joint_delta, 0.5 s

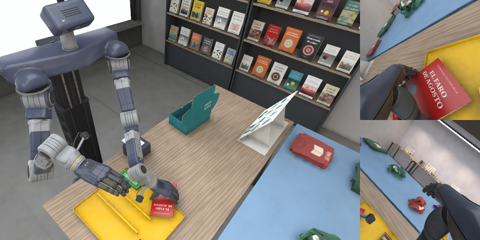R joints 41 45 -28 105 44 -80 -8, 573 -237 349, 40 14 -91, 85 31 42, 96, tips 15 -22 117, 21 116 118, 4 117 119, -13 118 115, -28 114 95. L joints -31 53 -12 25 -31 -71 79, 621 -9 20, -1 9 -100, -83 -55 -4, 96, tips 15 16 121, 21 -109 123, 4 -107 125, -12 -106 121, -28 -101 104. Torso joints 649. Base. Camera 1010 -479 1088, -44 61 -66, 77 63 7

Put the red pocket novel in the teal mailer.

R500500500501500499500500t500499500m500500501l500500500 L503495502538503474480498t499479505i500512504m500503501r501505501l500500500 B500500500
